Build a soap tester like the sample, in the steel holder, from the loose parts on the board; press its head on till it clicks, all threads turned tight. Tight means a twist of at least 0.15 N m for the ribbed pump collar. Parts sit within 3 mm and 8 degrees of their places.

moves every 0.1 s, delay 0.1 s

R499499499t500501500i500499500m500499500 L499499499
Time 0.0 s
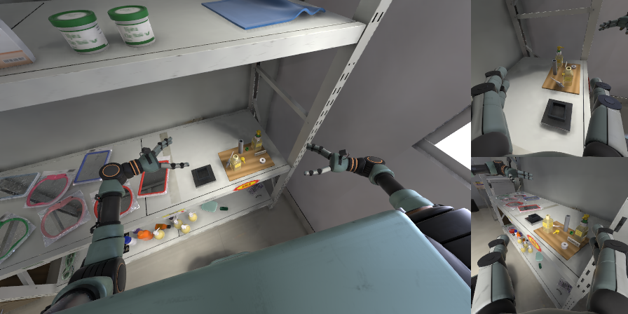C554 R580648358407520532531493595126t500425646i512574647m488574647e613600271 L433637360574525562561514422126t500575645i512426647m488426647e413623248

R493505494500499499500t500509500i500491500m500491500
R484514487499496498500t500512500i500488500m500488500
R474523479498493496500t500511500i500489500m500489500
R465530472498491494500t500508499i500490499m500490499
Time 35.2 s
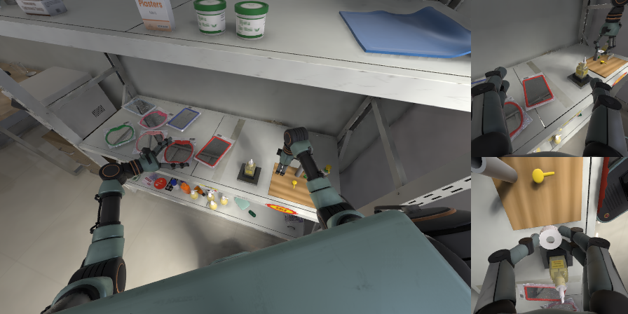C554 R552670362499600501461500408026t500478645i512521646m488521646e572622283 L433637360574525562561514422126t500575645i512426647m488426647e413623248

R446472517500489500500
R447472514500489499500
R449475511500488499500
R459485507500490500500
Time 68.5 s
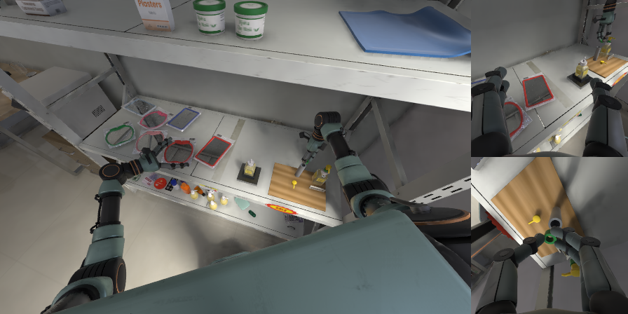C554 R586664368498599488573509568011t500484645i512510646m488515646e587609295 L433637360574525562561514422126t500575645i512426647m488426647e413623248

R440486505500531499500i500495498
R441487503501531500500t500503499i500497498m500497499
R439487502501532500500t500497503i500500502m500501502
R441489501501532500500t500499503m500500502
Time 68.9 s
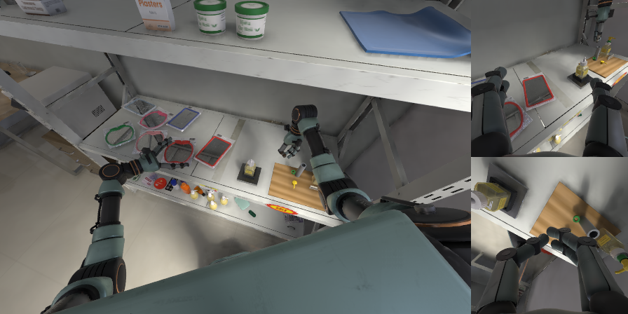C554 R560658371495599490595508530000t500491643i512504645m488509645e572614299 L433637360574525562561514422126t500575645i512426647m488426647e413623247

R440491501501533501500m500499502
R441495499500533502500t500503501m500496501
R446499498500530502500t500505500m500495500
R460506498500522502500t500503500m500498500
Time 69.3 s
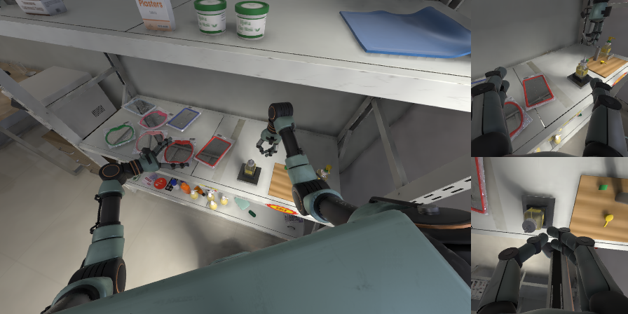C554 R530654372490599496596509475000t500490645i512504647m488508647e553616299 L433637360574525562561514422126t500575645i512426647m488426647e413623247

R476512497500514501500t500503499i500497499m500497499
R489510498t500506497i500495498m500495498
Rt500508496i500493497m500493497
R501499499i500494497
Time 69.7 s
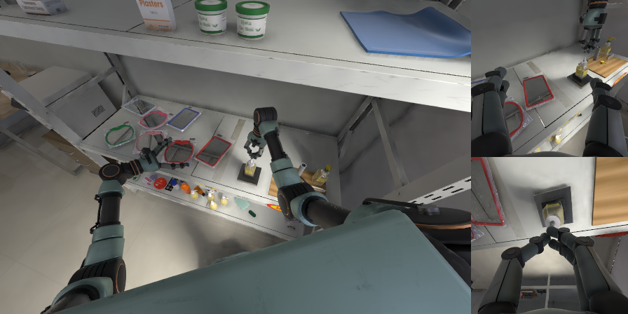C554 R518657372488599498588510453000t500493645i512503647m488505646e544617297 L433637360574525562561514422126t500575645i512426647m488426647e414623247

Rt500501500i500499499m500500499
hold
hold
Rm500499500
R501499499
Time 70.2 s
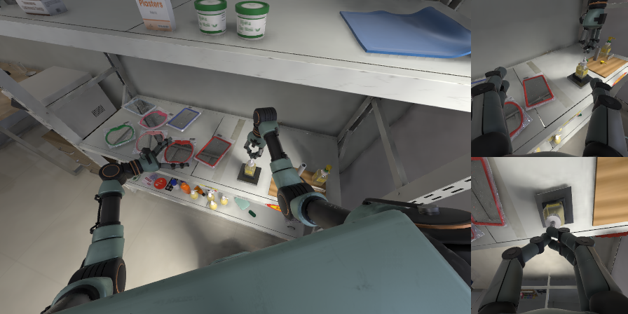C554 R517657372488599499588510453000t500494645i512503646m488504646e543617297 L433637360574525562561514422126t500575645i512426647m488426647e413623247

Rt500501499
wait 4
R501499499
hold
hold
hold
R514504502501498500500t500499500i500501500m500502500
R529510504501495499500t500490501i500511501m500511501
R543512506502490497500t500481501i500518501m500515501
